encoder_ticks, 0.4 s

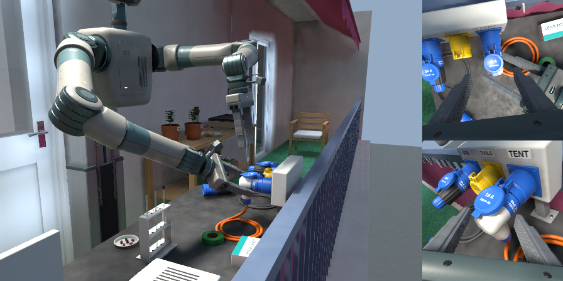R joints 61 44 -101 100 -16 -7 -66, 634 -65 133, 48 75 -46, 56 -66 -50, 78. L joints 93 7 -102 89 83 -77 83, 633 -59 276, 17 1 -99, 0 -100 -1, 72. Torso joints 882. Camera 996 -1081 483, -43 88 -18, 90 44 0
2737,2550,899,3189,1870,1969,1297,78,3110,2131,887,3062,2996,1168,2993,72,882

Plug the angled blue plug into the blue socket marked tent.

3052,2570,619,3407,2148,1765,1134,78,3111,2132,888,3064,2996,1167,2993,72,881
